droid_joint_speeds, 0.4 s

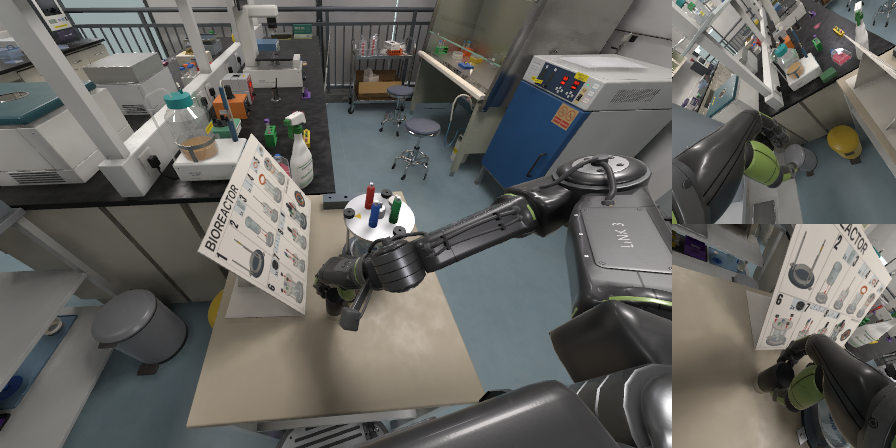R joints 91 48 -115 138 36 -55 69, 347 -85 81, 0 0 -100, 77 64 0, 33, tips 16 24 124, 24 72 125, 6 72 125, -10 40 62, -21 39 56. L joints 94 68 -42 102 81 -109 27, 424 387 425, 0 1 -100, -100 0 0, 32, tips 15 -23 124, 21 -71 125, 4 -70 125, -12 -71 121, -27 -72 109. Torso joints 462. Base. Head -15 46. Camera 100 -19 581, 67 -18 -72, -26 -97 0

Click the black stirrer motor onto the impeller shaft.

[0.01, 0.01, 0.00, 0.01, 0.02, 0.00, -0.01, 0.81, 0.000, 0.000, 0.000, 0.000, 0.000, 0.000, 0.000, 0.000, 0.000, 0.000, 0.000, -0.007, -0.001, 0.000, -0.003, 0.00, 0.00, 0.00, 0.00, 0.00, 0.00, 0.00, 0.67, 0.000, 0.000, 0.000, 0.000, 0.000, 0.000, 0.000, 0.000, 0.000, 0.000, 0.000, 0.000, 0.000, 0.000, 0.000, 0.000, 0.000, 0.000, 0.000, 0.00, 0.00]
